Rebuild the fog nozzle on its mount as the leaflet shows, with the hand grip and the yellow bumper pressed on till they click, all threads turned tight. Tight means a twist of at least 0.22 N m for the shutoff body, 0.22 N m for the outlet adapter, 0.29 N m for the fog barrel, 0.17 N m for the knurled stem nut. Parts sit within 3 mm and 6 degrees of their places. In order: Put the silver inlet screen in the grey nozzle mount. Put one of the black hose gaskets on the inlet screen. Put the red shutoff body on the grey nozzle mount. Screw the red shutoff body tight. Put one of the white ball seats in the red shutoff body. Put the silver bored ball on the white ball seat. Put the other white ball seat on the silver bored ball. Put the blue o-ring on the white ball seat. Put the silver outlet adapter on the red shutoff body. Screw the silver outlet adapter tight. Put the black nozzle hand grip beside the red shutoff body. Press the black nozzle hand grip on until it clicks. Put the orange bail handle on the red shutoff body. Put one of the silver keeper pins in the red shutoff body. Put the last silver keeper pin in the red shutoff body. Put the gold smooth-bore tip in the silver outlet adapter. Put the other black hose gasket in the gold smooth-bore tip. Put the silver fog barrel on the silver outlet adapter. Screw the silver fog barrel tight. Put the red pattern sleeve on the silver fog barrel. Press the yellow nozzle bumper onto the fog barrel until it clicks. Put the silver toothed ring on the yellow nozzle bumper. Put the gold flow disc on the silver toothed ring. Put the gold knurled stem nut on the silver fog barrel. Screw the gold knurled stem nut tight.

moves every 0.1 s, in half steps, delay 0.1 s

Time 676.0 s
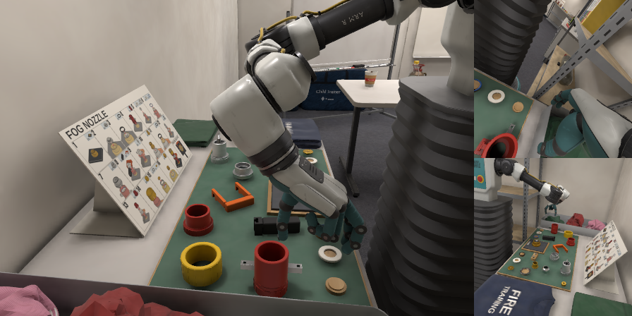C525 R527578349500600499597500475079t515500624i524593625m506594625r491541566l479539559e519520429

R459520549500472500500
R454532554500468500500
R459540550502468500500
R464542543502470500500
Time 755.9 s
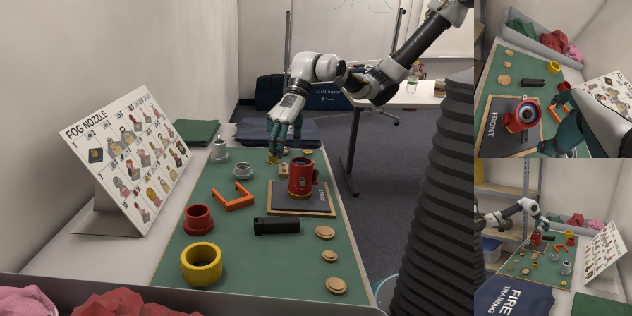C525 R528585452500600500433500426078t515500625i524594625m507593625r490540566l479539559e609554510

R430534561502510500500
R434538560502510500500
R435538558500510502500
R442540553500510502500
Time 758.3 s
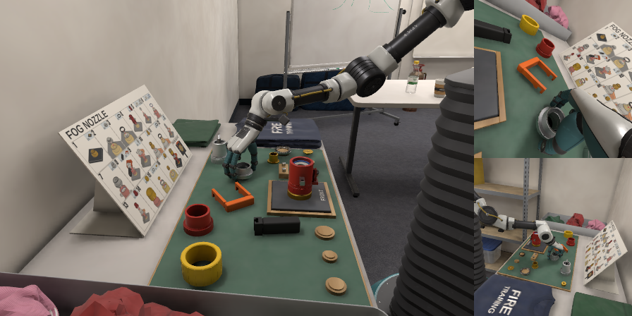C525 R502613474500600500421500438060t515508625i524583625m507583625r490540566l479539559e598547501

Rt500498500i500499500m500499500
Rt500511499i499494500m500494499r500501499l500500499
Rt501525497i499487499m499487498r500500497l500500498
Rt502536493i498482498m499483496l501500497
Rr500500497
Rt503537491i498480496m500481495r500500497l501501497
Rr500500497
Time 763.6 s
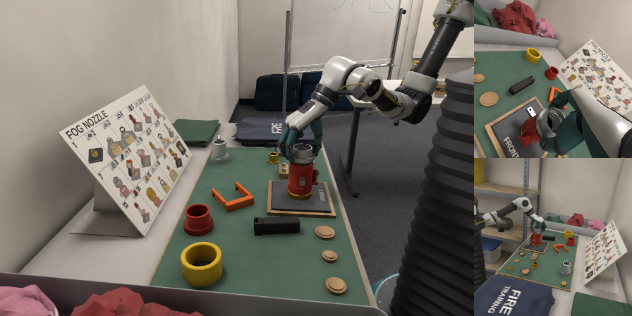C525 R540585441501600499401500490055t515509624i524579625m507580625r490543556l478542551e630566477

R502496502504614501500
R502496502502614498500
R503496503502612498500t501522498i498490499m500490498
R503496503502576500500t501509500i499496500m500496500
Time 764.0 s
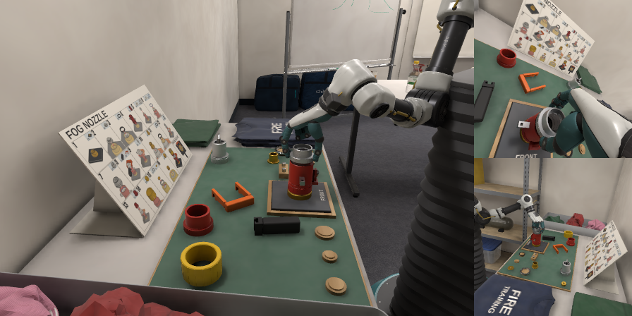C525 R540585441500600499424501564055t515509624i524579625m506580625r490543556l478542551e625559461

R504496501502530500500t500499500i500501500m500501500
R506496501500498500500t500498500i500503500m500503500
R506496501498488500500t500496500i500505500m500505500
R504496499498456500500t500493500i500510500m500508500r500500503l500499503
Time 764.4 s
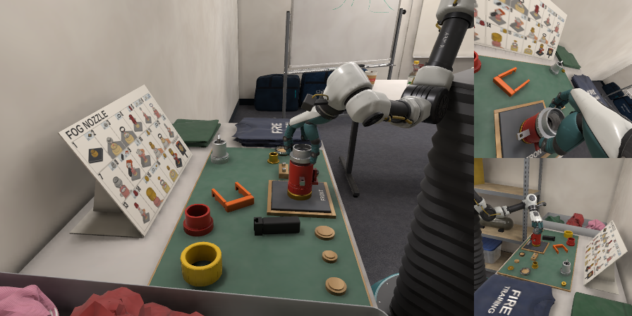C525 R540585441500600500439500579060t516506624i524581625m507582625r490543556l478542551e624558459

R500498498500416500500t500495500r500499504
R500498498500392500500t500499500i500505500r500498507l501498506
R502496498500384502500t500502500l500499504
R502496498500384502500r499501503l500500503
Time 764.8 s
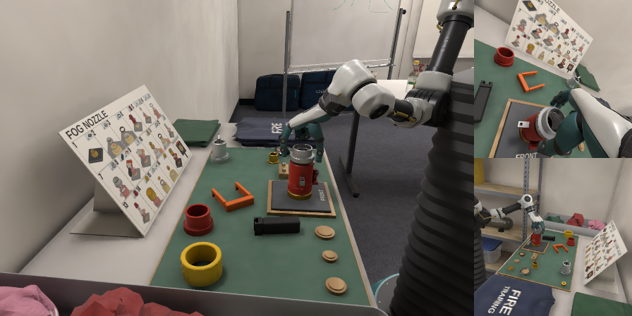C525 R540585441501600500405501532073t515502625i524590625m507589625r490541562l479540555e630564471

R502496498500382502500r500500502l500500502
R501496496498384500500r500500502
R503496497498386500500
R503496497498388500500r500499501l501500501
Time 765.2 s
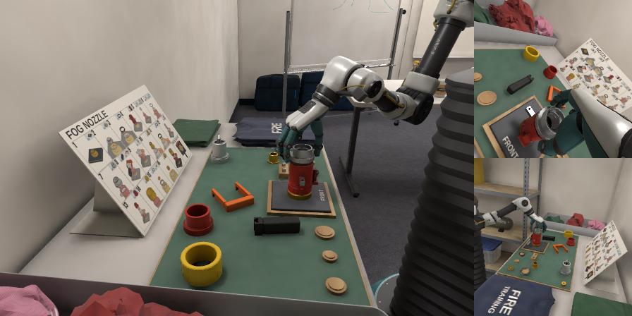C525 R540585441500600501412500453072t515503625i524590625m507590625r490541565l478540558e624565492

R505496497498390500500r500499501
R503494497498388498500
R504496499498388498500i500499500m500499500l500499501
R502496498498386498500t500512500i500488500m500489500
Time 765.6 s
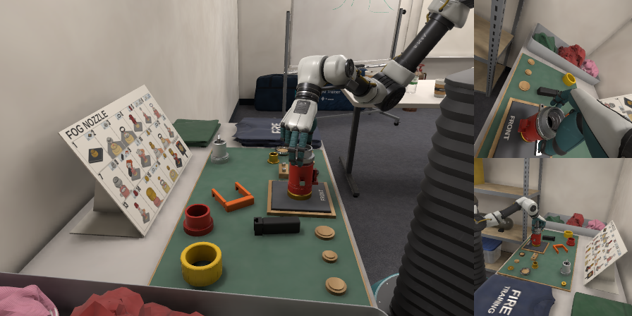C525 R540585440500600501470501405072t515503625i524590625m507590625r490540566l479540559e609556503

R502494498498382500500t500509500i499496500m500495500r500500499l500500499
R502492498498412500500t499503500i500497500m500496500r499500500l501500500
Rt499502500i500498500m500498500
R504496499500496498500t500517498i499490499m500491498r500501498l500500499
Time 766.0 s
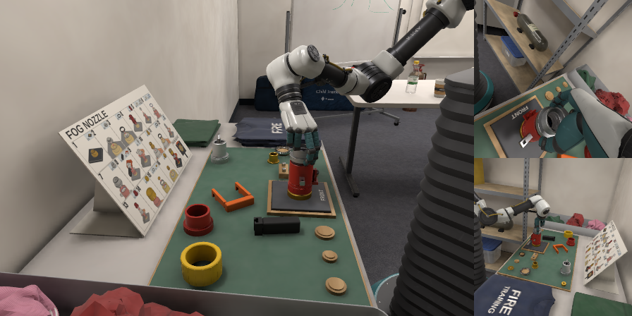C525 R540585441499600500537500407061t516508625i524584626m507583625r490540566l479539559e599550494

R504496499500508498500t501531495i499484498m499485497r500500497l500500497
R504496501500536500500t502537492i499483497m499483495
R502496498500576500500r500500497l501501497
R502496498500606500500t503538491i498481497m500481495r500500497
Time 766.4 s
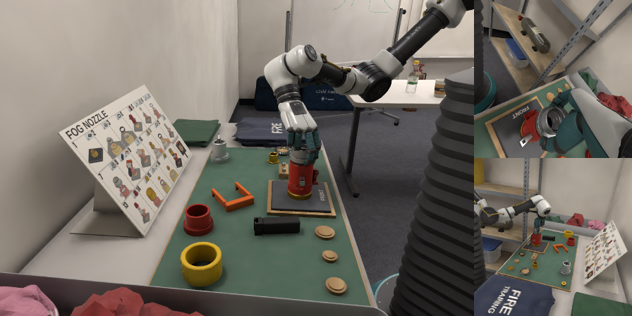C525 R540585441500600500522500402055t515510624i524581625m506581625r490540563l479539557e603552500

R502496498500616500500l501501498
R500496498500616502500t503536492i498483497m500482496r500500497l500500498
R500496498500612502500t504531494i498485498m499484497l500500498
R500496500500610500500t503525496i498488499m499488498r500501497l500500498
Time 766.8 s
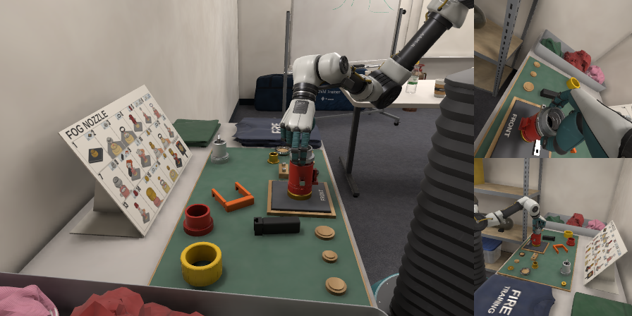C525 R540585441500600500445500417055t514511625i524580625m507581625r490540560l479540554e618562500

R500498500500610500500t503520497i499490499m499490498l500501498
R500498500502612500500t502516498i499492499m500491498r500501498
R500498500502616500500r500501499
R500498500502616498500t502522498i499489499m500489498l500501499
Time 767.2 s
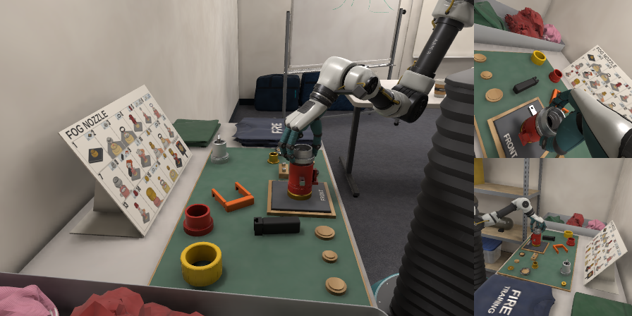C525 R540585441500600499402500479056t516510624i524581625m506581625r490541557l478541552e629566480

R502496500502618498500t503530495i498486498m500486497r500502499
R502496500504616499500t503535493i498484498m500484496
R502498500504618499500t503536493i498483498m500483496
R502496500502596500500m499484496
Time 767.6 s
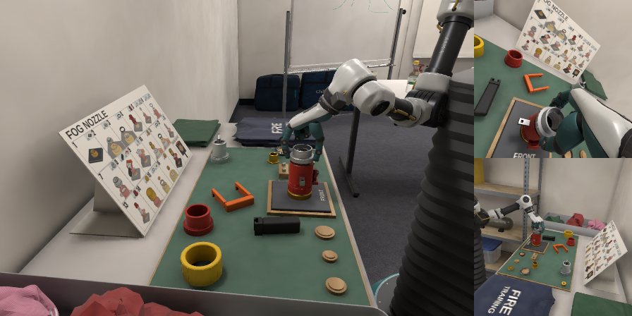C525 R540585441500600499418500557055t516510624i524580625m506580625r490543556l478542551e626561462

R504496501502554500500t503534493i499485497
Rt503532494i499487498m500486497
Rt503529495i499488498m500487497
Rt503527496i499489499m500488498
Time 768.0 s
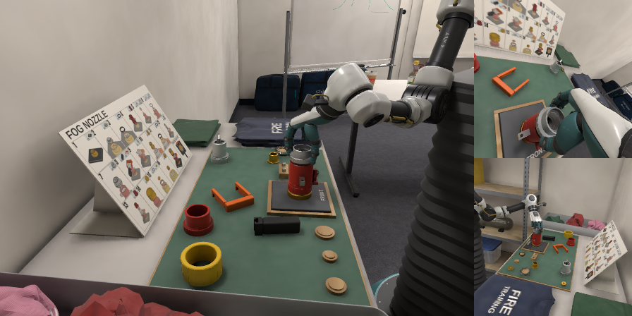C525 R540585441499600500442500581055t515509625i524580625m506580625r490543556l478542551e623558459

R502496500t501515499i499494500m500493499
R502496500500496500500t500501500i500499500m500499500
R502496500500492500500t499498500i500501500m500502500
R502496500500490500500t500497500i500504500m500504500
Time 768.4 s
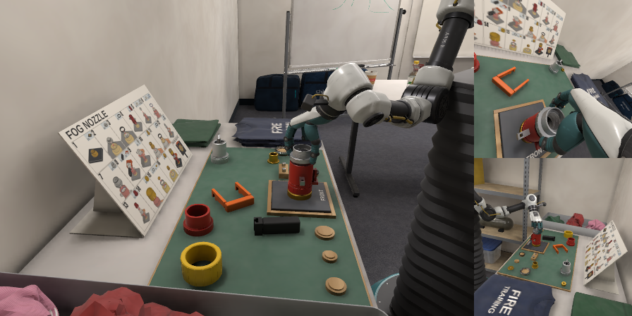C525 R540585441500600500440500580058t516507625i524580626m506580626r490543556l478542551e623558459

R502498498500472500500t499493500i500510500m500510500r500499502l500499501
R502498498500434500500m500508500r500498504l500498504
R502498498500400500500t499498500i500505500r500499503l501497504
R502496498500386500500t500502500r500499506l501499505
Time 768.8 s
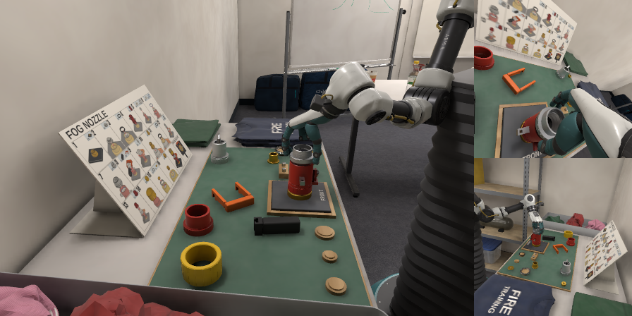C525 R540585441500600500418500557074t515501625i524590626m506589626r490541559l478540553e628563465

R502496498500384500500
R502496498500384500500r500499505l500500503
R502496498498386502500
R503496497498386500500l500500502
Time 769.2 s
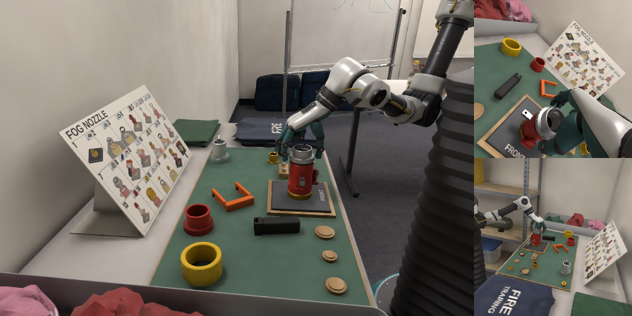C525 R540585441500600501402500479072t515503625i524590626m506590626r490540564l478539558e628566485

R503496497498388500500r500500501
R505496497498390500500
R505496497498388498500
R505496497498388498500
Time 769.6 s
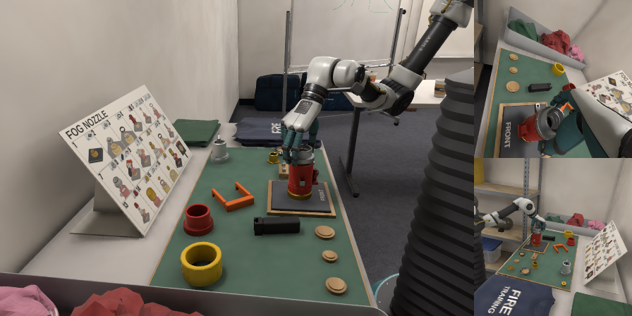C525 R540585441499600501446500416072t515503625i524590626m506590626r490540566l478539559e614559502

R502496498498386498500t500507500i500493500m500492500
R502496500498384498500t500511500i500490500m500489500
R502494498498398498500t500510500i500490500m500494500
R504494499498442500500t500505500i499500500m500498499
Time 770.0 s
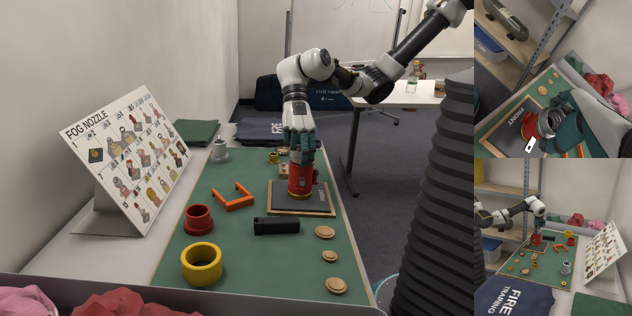C525 R540585441500600501522501403058t516509625i524582626m506582626r490540566l478539559e600551496

R504494499498484500500t500519498i499495499m500493498r500500498l501500498
R504496499500506500500t500533494i498489499m500486497r500500497
R502496498500522500500t500535492i499486498m500485496l501500497
R501496496500560500500t501537491i499482497m500480495r500500497
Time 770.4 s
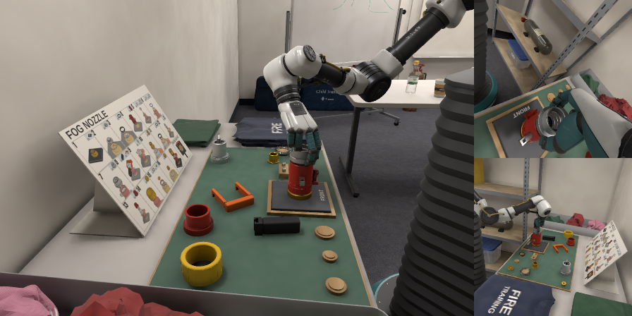C525 R540585441500600500535500406055t516511625i523581626m506582625r491540564l479539557e600550496

R501496496500596498500t502537491r500500497l500500498
R500496498500616500500l500500498
R500496498500616500500t502534492i498485498m499483496r500500497l500500498
R500496498500614502500t502529494i498488498m499485497l500501498
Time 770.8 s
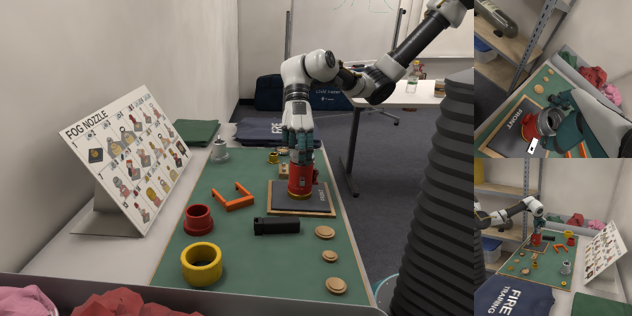C525 R540585441501600500471500404055t515511625i525581625m507582625r491540561l479540555e613558503

R498496498500612502500t501522496i498492499m499489498r499501497l500501498
R498496500502612500500t501519498i499493500m499490499l500501498
R498496502502614500500t501516499i499495500m500492499l500501498
R500496502502614500500t501517498i499494499m500491498r500501499
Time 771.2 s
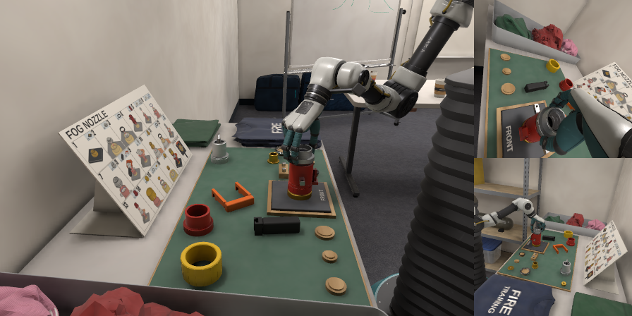C525 R540585441501600499411500454056t515510624i524581626m506582625r490541558l479541552e627566487

R500496502502614500500t501522497i499492499m500490498l500501499
R500496502502618498500t501530495i499488499m499486497r500502499
R502496502502618500500t501536492i499485498m499483496
R502496502504616501500t502537492i498484498m499482496
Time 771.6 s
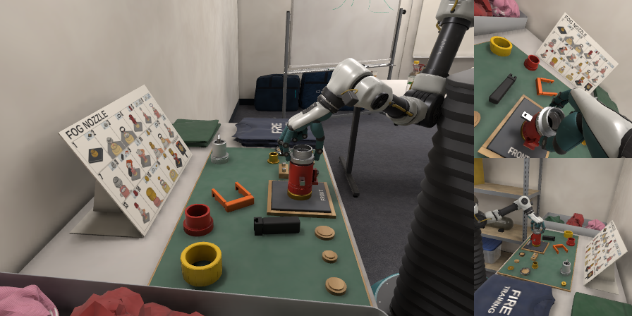C525 R540585441500600499405501532055t516511625i524581625m506581625r490542556l478542551e629563467

R503496503502608500500t501528495i499489498m500487497
R503496505502568500500t500509500i499496500m500496500
R503496503500522500500t500499500i500501500m500501500
R503496503500496500500t500497500i500504500m500504500
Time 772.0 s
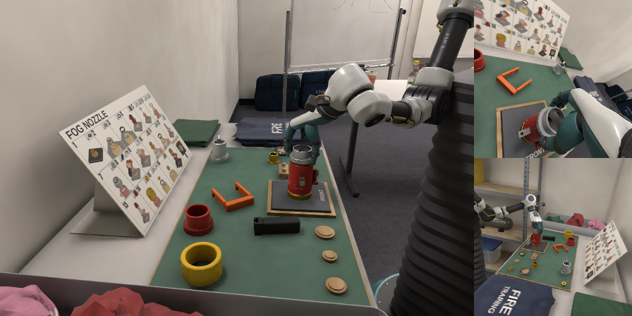C525 R540586441499600500441500580057t515509625i524580625m506581625r490543556l478542551e623558459

R504496501500484500500t500496500i500506500m500506500
R502496498500448500500t499494500i500509500m500508500r500498503l500498504
R500498498500410498500i500506500r500497504l500499503
R502498498500388500500t499499500m500503500r500498506l501498506
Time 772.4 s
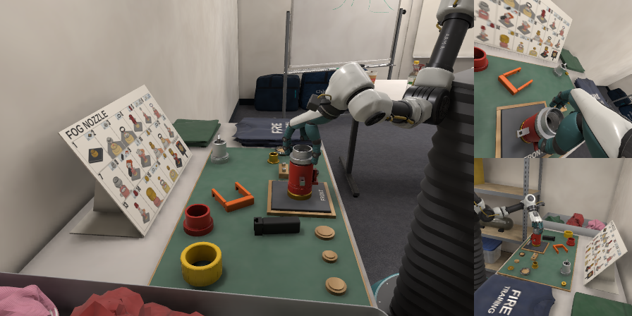C525 R540585441500600500423500563070t516503625i524588626m506588625r490541558l478541553e628562464

R502496498500384502500r500500504l500500503
R502496498500384502500r500499503l500500503
R502496498498386500500r500500502l500500502
R503496497498386500500r500500502
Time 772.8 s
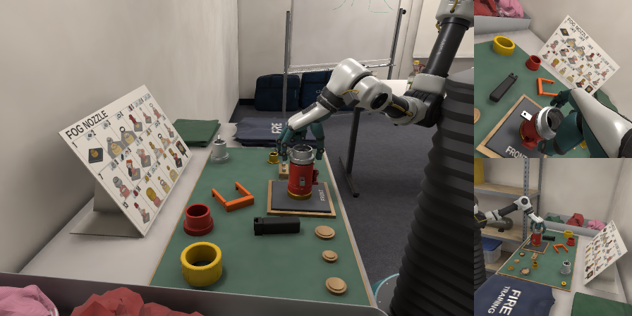C525 R540586441500600501401500488072t515503625i524590625m506590625r490540563l478540557e629566482

R503496497498386500500r500500502
R503496497498388500500r500500502l501500501
R505496497498388500500
R505496497498388500500l500499501
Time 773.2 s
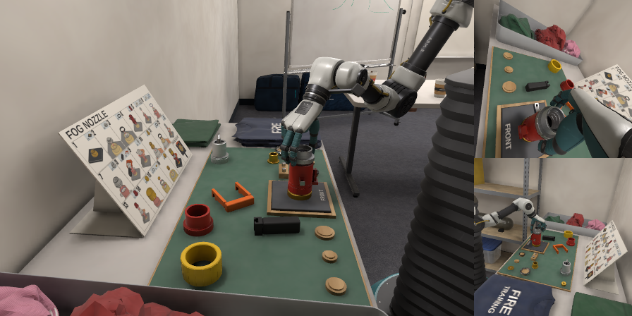C525 R540586441500600501439500420072t515503625i524590625m506590625r490540566l479540559e616560501

R505496497498386498500t500502500i499497500m500496500l500499501
R502494498498384498500t500510500i499489500m500489500
R502494498498386498500t500510500
R502494498498424498500t500509500i500496500m500495500
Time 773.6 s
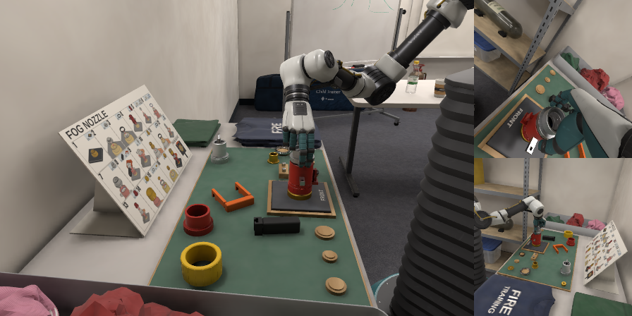C525 R540586441500600500515501401060t515508625i523583626m506583626r490540566l479539560e601551497

R504494499498470500500t500501500i500499500
R504494499500500500500t500516498i500493499m500492498r500501498l500501498
R504496501500512500500t500530495i499486498m500486496r500500497l501500497
R502496498500544500500t502536492i499483497m500483495r500500497l501500497
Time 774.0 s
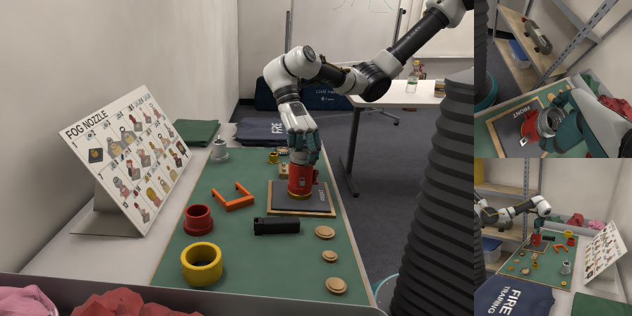C525 R540585441500600500536500407056t515510625i524581625m506581625r490540565l478539559e600550495

R500496498500584500500r500500497l501501497
R500496498500608500500t503537491i498481497m499480495r500500497l501500497
R500496500500614502500r500500497l500500498
R500496500500614502500t502533493i498483498m500482496r500500497l500500498
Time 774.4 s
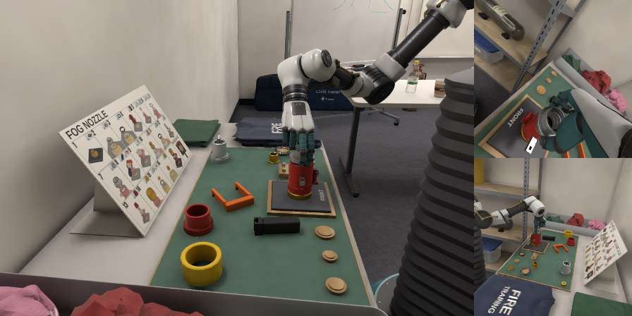C525 R540586441501600500478500402055t515511625i524580625m506581625r490540561l479540555e611557503

R500496500500612500500t501529494i498485498m500484496l500500498
R500496500500612500500t501522497i499488499m500487498r500501497l500501498
R500496500502612500500t500518498i499490499m500489498l500501498
R500496502502612500500t500514498i499492499m500491498
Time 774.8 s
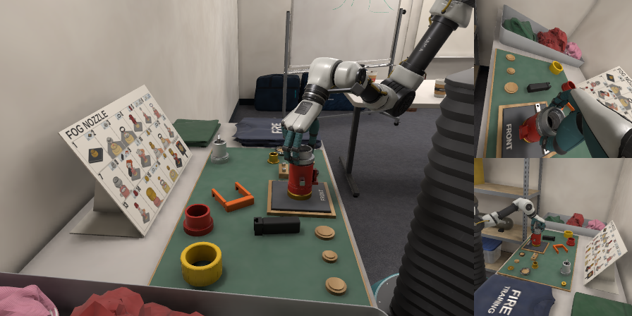C525 R540586441500600499415500447055t515511625i524581625m506581626r490540558l479540553e626565490

R500496502502614500500t500513499i499493499r499501499l500501499
R502496502502618498500t501518498i498491499m499490498
R503496503502618498500t502528496i498487499m499486497r500502499
R503496503504618501500t503536493i498484498m499483496
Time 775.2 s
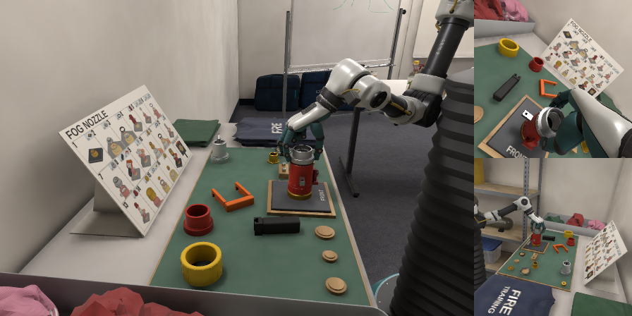C525 R540586441501600499403501525056t515509624i524580625m506581625r490541557l478541551e630564469

R503496503504616501500t503536492i498483497m500482495
R503496503502588500500
R503496503500544500500t501533494i498484498m500484496
Rt501531494i498486498m500485496
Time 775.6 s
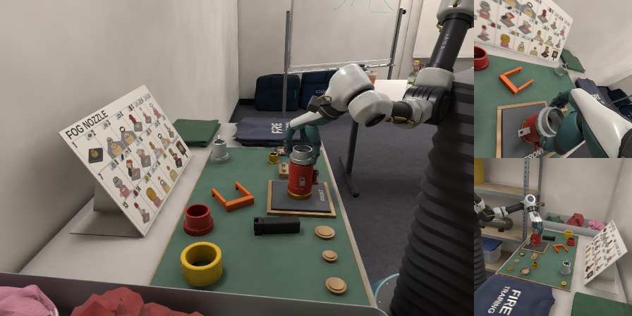C525 R540586441500600500441500581055t516510624i524579625m506580625r490543556l478541551e623558459

Rt501528495i499488498m500487497
Rt501522497i499490499m500489498
R502496500500498500500t500511499i499495499m500495499
R502496500500494500500t499500500i499500500m499500500
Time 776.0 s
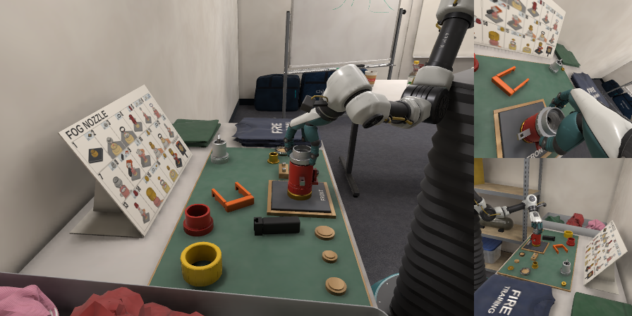C525 R540586441500600500442500582056t516509624i524580625m507580625r490543556l478541551e623558459

R502496500500490500500t500498500i500502500m500502500
R504496501500490500500t500497500i500504500m500504500
R502496498500464500500t499493500i500510500m500510500r500499502l500499501
R502496498500424500500t499495500i500508500m500508500r500499504l501497503
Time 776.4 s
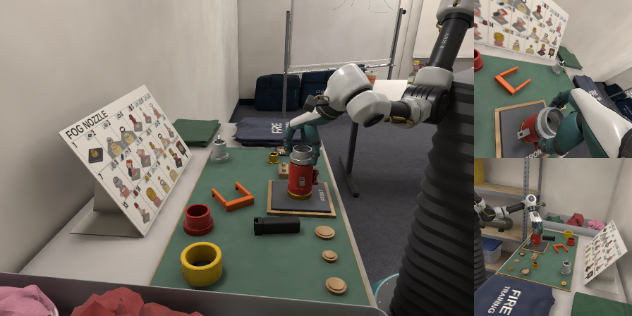C525 R540586441500600500433500574066t516504625i524585625m506585626r490542556l478541551e625559460

R502498498500394500500t499498500r500497505l500498505
R502496498500386500500t499501500m500501500r500499506
R502496498500384502500t500502500l500500502
R500496498498384502500r499501503l501500502
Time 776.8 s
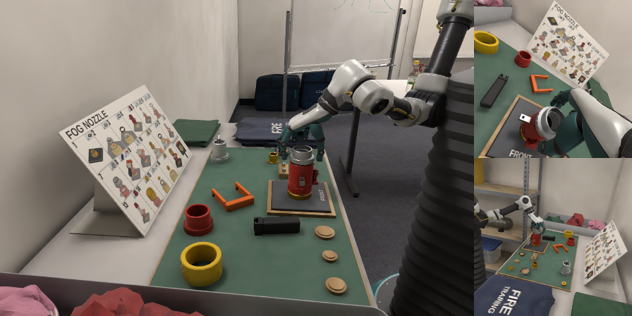C525 R540586441501600500400500506072t515503625i524590625m506590625r491540563l478539556e630565475

R503496497498384500500t500501500r500500502
R503496497498386500500r500500502l500500502
R503496497498390500500l500500502
R505496497498388500500
